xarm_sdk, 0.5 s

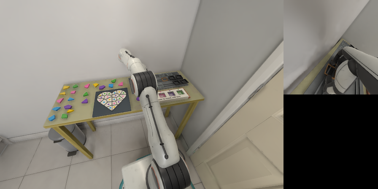R 816 -143 17, 8 0 -100, 6 -100 1, 29, tips 23 32 155, 24 101 157, 9 62 105, -14 57 94, -31 55 85. Base. Camera 20 128 602, 67 -25 -70, -34 -94 0
arm.set_servo_cartesian([816.3, -142.6, 16.8, 179.7, -4.7, 3.8])
arm.set_gripper_position(178)
arm.move_thumb(23.4, 31.8, 154.6)
arm.move_index(23.5, 101.3, 156.5)
arm.move_middle(9.0, 62.0, 105.3)
arm.move_ring(-14.2, 56.7, 93.9)
arm.move_little(-30.6, 55.2, 84.7)
base.move(0.0, 0.0, 0.0)

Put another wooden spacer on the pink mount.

arm.set_servo_cartesian([815.9, -143.0, 16.8, 179.7, -4.7, 3.8])
arm.set_gripper_position(134)
arm.move_thumb(24.1, 36.6, 153.8)
arm.move_index(23.5, 96.3, 156.5)
arm.move_middle(9.0, 62.0, 103.4)
arm.move_ring(-14.2, 57.2, 91.9)
arm.move_little(-29.6, 55.7, 82.7)
